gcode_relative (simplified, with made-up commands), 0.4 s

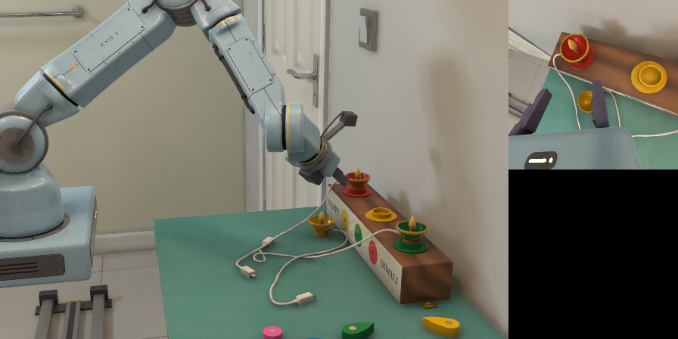R 659 -92 122, 65 38 -65, 50 -87 -1, 67. Camera 277 -1261 533, 17 94 -31, 98 -18 -1

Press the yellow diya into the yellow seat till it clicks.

G91 G1 X-43.5 Y-18.5 Z-37.8 A-0.1 B-0.7 C-8.3 S66.9
